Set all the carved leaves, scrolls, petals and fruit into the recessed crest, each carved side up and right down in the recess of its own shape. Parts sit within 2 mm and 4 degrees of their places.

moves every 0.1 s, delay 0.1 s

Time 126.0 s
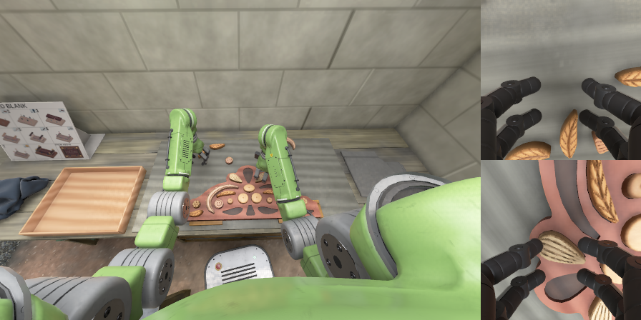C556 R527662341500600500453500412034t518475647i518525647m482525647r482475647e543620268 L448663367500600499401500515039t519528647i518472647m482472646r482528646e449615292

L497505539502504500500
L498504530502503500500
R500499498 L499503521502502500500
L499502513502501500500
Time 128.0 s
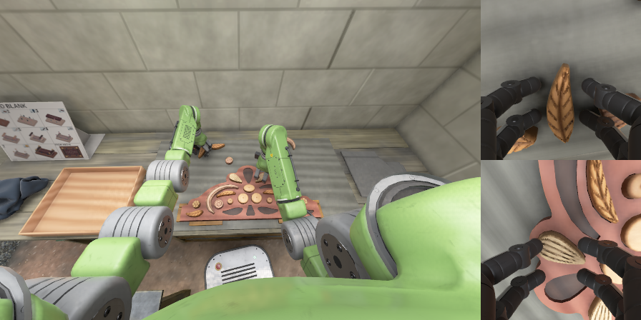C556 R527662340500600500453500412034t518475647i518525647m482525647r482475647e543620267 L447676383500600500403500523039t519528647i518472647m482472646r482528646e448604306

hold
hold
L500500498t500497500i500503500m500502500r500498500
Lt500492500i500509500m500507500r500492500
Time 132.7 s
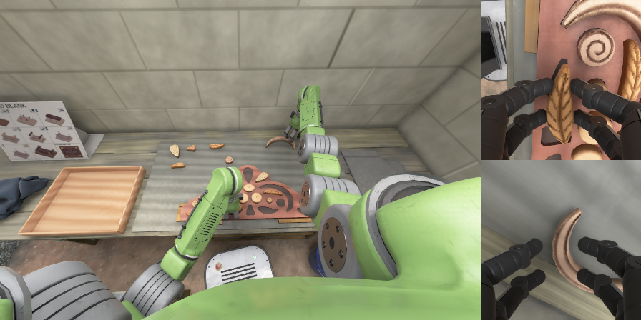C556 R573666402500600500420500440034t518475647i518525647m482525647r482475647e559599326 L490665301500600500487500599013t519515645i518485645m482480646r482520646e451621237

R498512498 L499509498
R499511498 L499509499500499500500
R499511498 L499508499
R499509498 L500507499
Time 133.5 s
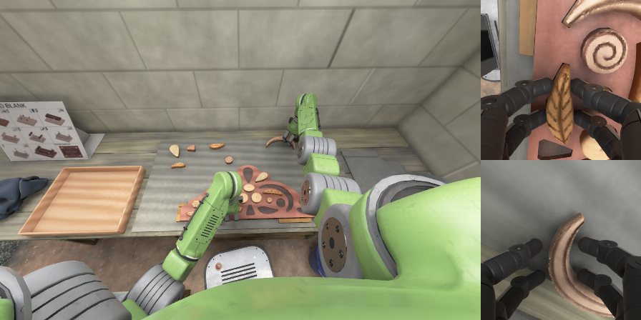C556 R573675401500600500420500440034t518475647i518525647m482525647r482475647e559601326 L490671301500600500486500599013t519515645i518485645m482480646r482520646e451624236

hold
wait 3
R499498498
hold
hold
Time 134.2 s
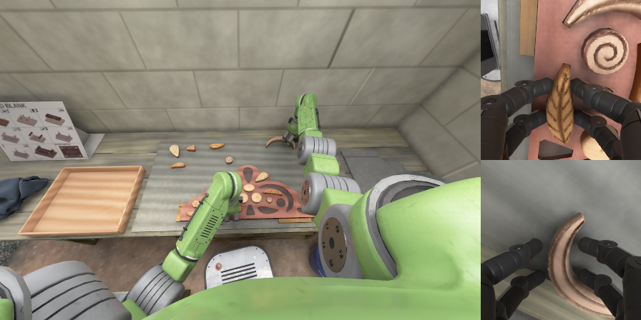C556 R573674401500600500420500440034t518475647i518525647m482525647r482475647e559601326 L490671301500600500486500599013t519515645i518485645m482480646r482520646e451624236

Rt500504500i500497500m500497500r500503500 L499501499t500495499i500507498m500512496r500487496
R499500498t500509500i500491500m500491500r500509500 Lt500498499i500502499m500504499r500496499
Rt500504500i500497500m500497500r500503500 Lt500501500i500499500m500499500r500501500
Rt500505498i500492498m500492498r500508498 Li500499500m500499500r500501500
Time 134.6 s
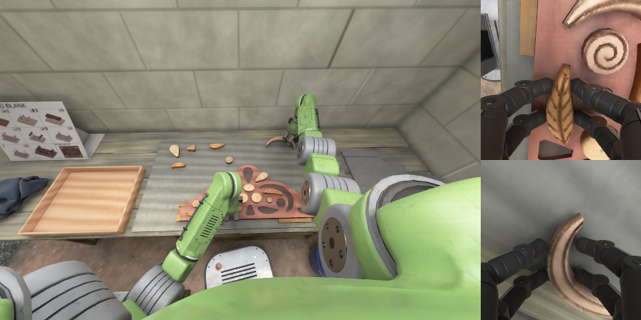C556 R573675401500600500420500440022t518481647i518520647m482520647r482480647e559601326 L490671301500600500486500599015t519516646i518484646m482479646r482521646e451624236

Rt500507497i500489496m500488496r500512496 Lt500502500i500498500m500498500r500502500
Rt500511496i500484494m500483494r500517494 Lt500503500i500498500m500498500r500503500
Rt500509497i500486495m500484494 Lt500507500i500492500m500494500r500506500
Ri500487495r500516494 Lt500507501i500489501m500492501r500508501
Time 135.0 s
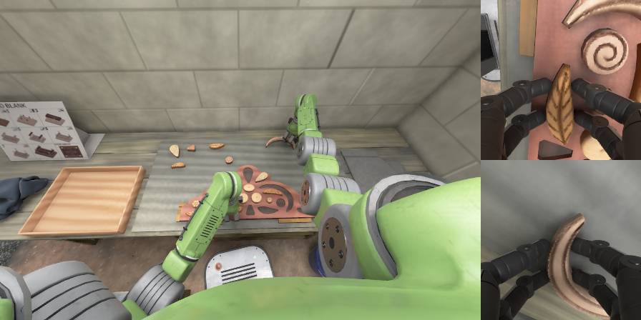C556 R573675401500600500420500440017t518484646i518517646m482518646r482481646e559601326 L490671301500600500486500599021t519519646i518482645m482477645r482523646e451624236

Lt500506501i500488501m500491501r500508501
R500496499 Lt500505501i500490501m500492501r500507501
R499487499 L499496499t500504501i500492501m500494501
R499475499 L499489498t500504500r500504501
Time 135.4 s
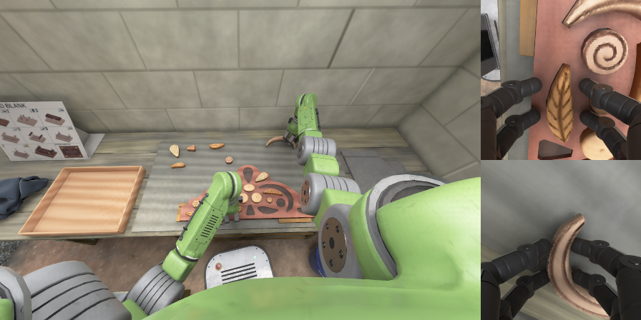C556 R573673401500600500420500439017t518484646i518517646m482518646r482481646e559601326 L490670301500600500486500599040t519526647i518471646m482468646r482530647e451623236

R499465498 L500483499t500501500i500501500m500503500r500497500
R500461498 L500481499t500499500i500504500m500505500r500495500
R500466498 L499483499i500505500m500505500
R499474498 L499488499t500498500i500502500m500502500
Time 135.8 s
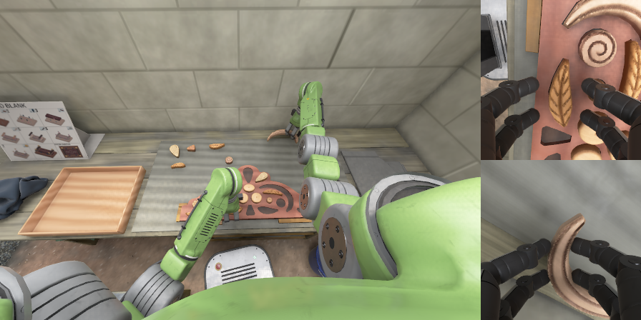C556 R573658401500600500420500440017t518484646i518517646m482518646r482481646e559597325 L490663301500600500486500599039t519527647i518472647m482471647r482528647e451620237

R499483499 L500492499t500494498i500507498m500507498r500492498
R499490499 L500495499t499500500i500501500m500502500r500499500
R499494499 L499498499t500501500
hold
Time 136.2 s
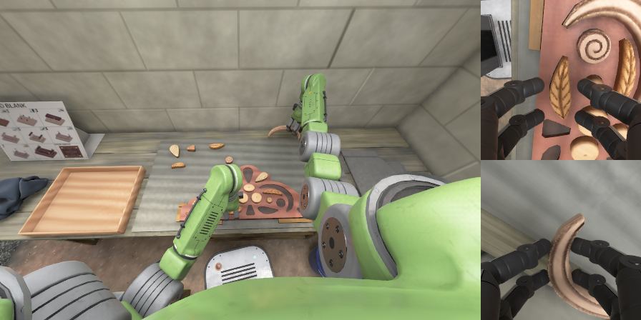C556 R573653401500600500420500440017t518484646i518517646m482518646r482481646e559595325 L490661301500600500486500599034t518525646i518475646m482474646r482524646e451618237

hold
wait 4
L499500498
hold
hold
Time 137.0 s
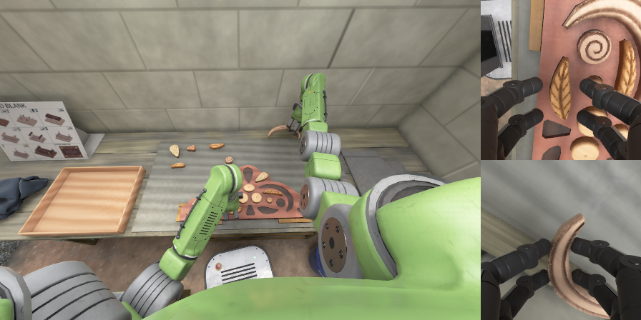C556 R573653401500600500420500440017t518484646i518517646m482518646r482481646e559595325 L490661301500600500486500599035t519526646i518474647m482474647r482526647e451619237

hold
B500501496
B500502485
B500504470
L499499499 B500507456
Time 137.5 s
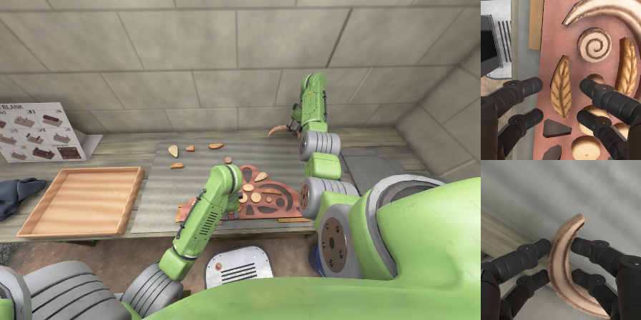C556 R573653401500600500420500440017t518484646i518517646m482518646r482481646e560595324 L490661301500600500486500599035t519526646i518474647m482474647r482526647e451619237

R500499498 B500509444
B500510436
B500510431
B499510431
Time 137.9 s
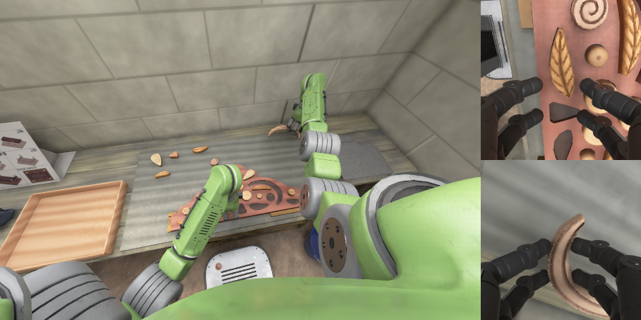C556 R573653401500600500420500440017t518484646i518517646m482518646r482481646e561595323 L490661301500600500486500599035t519526646i518474647m482474647r482526647e451618238

B499510434
B500509441
B500507452
B500505466
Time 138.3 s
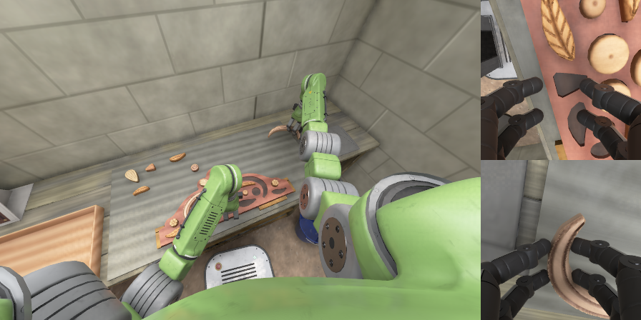C556 R573653401500600500420500440017t518484646i518517646m482518646r482481646e560595325 L490661301500600500486500599035t519526646i518474647m482474647r482526647e451618238

B500503481
hold
hold
hold
